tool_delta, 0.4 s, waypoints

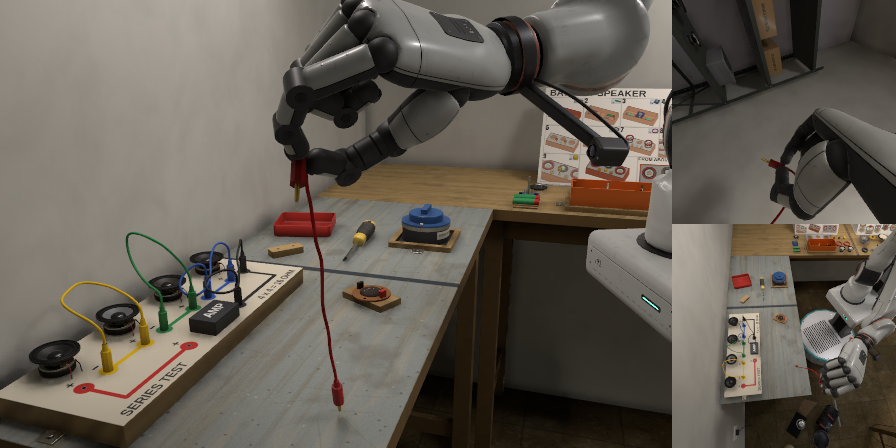R -38 97 501, -80 60 8, -51 -60 -61, 0, tips 26 51 155, 26 78 157, 10 64 89, -15 61 80, -31 59 73. Base. Camera 1232, -1 29 96, 100 2 0

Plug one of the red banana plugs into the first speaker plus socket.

R535504542509494491501t501509496i502492496m500500500r501500500l500500500
